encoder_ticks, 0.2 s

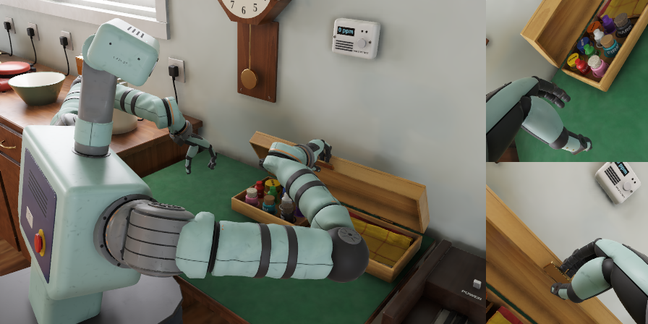R joints 80 48 -57 111 35 -78 95, 639 -43 207, 59 16 -79, 76 21 61, 17, tips 13 25 105, 18 54 105, 4 54 105. L joints 65 88 -46 141 88 -91 100, 443 237 132, -5 0 -100, -100 3 5, 60, tips 12 -3 105, 18 -75 105, 3 -75 105. Torso joints 152. Base. Camera -118 -790 733, 51 74 -45, 82 -57 0
2960,2596,1397,3316,2442,1159,3124,17,13,25,105,18,54,105,4,54,105,2792,3051,1521,3657,3048,1016,3189,60,12,-3,105,18,-75,105,3,-75,105,152,0,0,2048

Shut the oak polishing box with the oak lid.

2960,2599,1398,3316,2442,1162,3122,16,13,25,105,18,54,105,4,54,105,2792,3051,1521,3657,3048,1016,3189,60,12,-3,105,18,-75,105,3,-75,105,152,0,0,2048
